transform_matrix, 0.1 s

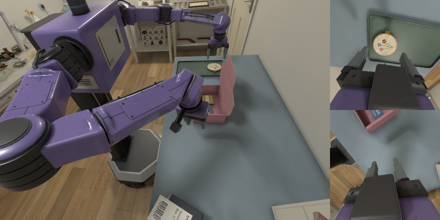R 472 -238 172, 17 20 -96, 94 -33 9, 46. L 613 376 97, 0 0 -100, -100 3 0, 94. Base. Camera 446 -588 623, -16 66 -73, 99 13 -10
right matrix: 0.301 0.939 0.167 0.472 0.921 -0.331 0.205 -0.238 0.248 0.092 -0.964 0.172; gripper: 0.046
left matrix: -0.030 -1.000 0.001 0.613 -1.000 0.030 -0.004 0.376 0.003 -0.001 -1.000 0.097; gripper: 0.094
base: 0.000 0.000 0.000

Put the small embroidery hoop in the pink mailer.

right matrix: 0.300 0.939 0.167 0.472 0.921 -0.331 0.205 -0.238 0.248 0.092 -0.964 0.172
left matrix: -0.030 -1.000 0.001 0.613 -1.000 0.030 -0.003 0.356 0.003 -0.001 -1.000 0.080; gripper: 0.054
base: 0.000 0.000 -0.001
